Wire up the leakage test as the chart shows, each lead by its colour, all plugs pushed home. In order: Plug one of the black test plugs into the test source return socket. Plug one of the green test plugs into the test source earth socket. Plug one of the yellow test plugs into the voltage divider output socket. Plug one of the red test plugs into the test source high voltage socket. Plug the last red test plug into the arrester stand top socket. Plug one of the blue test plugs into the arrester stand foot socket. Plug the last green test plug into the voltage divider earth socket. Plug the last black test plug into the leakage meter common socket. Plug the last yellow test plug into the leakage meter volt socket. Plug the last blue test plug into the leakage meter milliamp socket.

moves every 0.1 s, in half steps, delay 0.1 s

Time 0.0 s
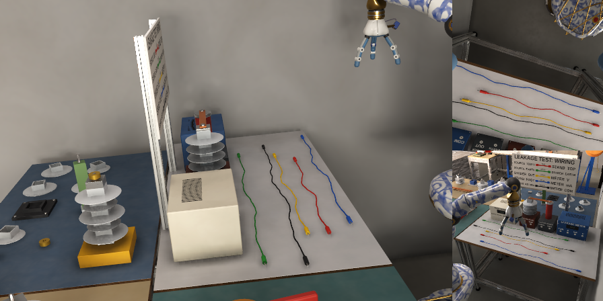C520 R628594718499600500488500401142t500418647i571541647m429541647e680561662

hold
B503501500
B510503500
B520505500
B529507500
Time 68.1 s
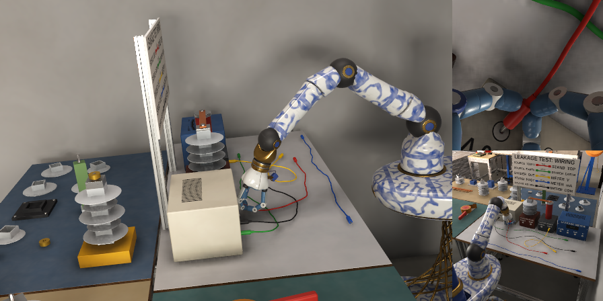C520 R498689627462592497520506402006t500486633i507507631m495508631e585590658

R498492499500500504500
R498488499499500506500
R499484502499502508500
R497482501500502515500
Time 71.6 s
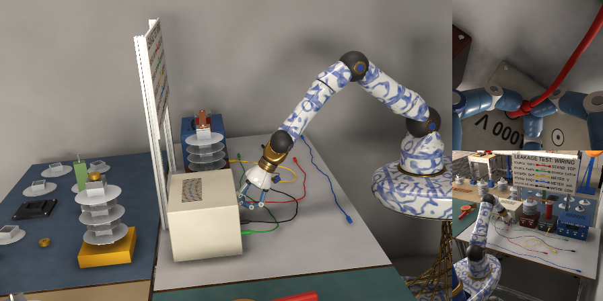C520 R495685627443582498515508402006t500486633i507506631m496508630e592584648

Rt500493499i511504502m486502502
Rt500493500i513505503m485505503
Rt500493500m486504503
Rt500497500i505503501
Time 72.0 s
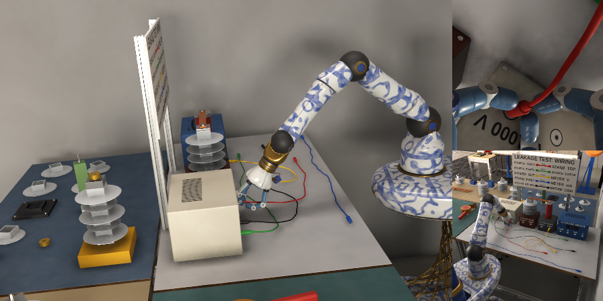C520 R496685627443582498515509402019t500480632i515509632m487509631e592584648

Ri501501500m492501502
Rt500501500m492501502
R496498498m492501503
Rm492501503
Rm491501503
R499498497
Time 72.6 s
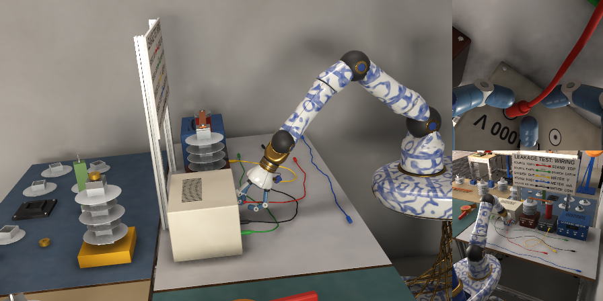C520 R496685627443582498515509402027t500478632i519511633m483511631e592583648

R502498496m490501504
R503496497
R508488497
R516476498
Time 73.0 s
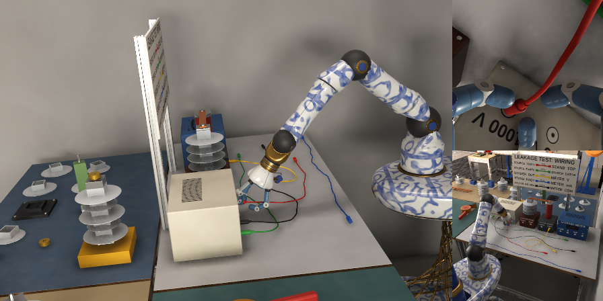C520 R497685626443582498515509402029t500478632i519511633m480511633e593583647

R526460501
R534450502m502500499
R533450504m506499498
R525460502m506499498
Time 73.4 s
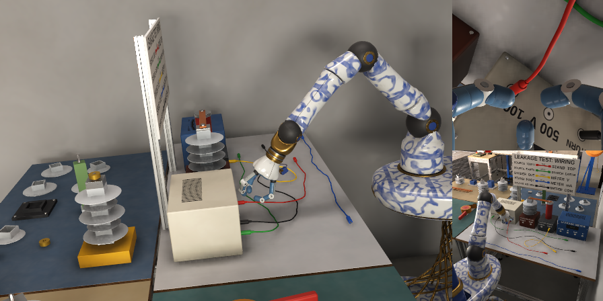C520 R503676626442582498515508402032t500478632i519511633m475512634e599577649

R514478502
hold
hold
hold
R504492515501506498500t500498500i502501500m499501500
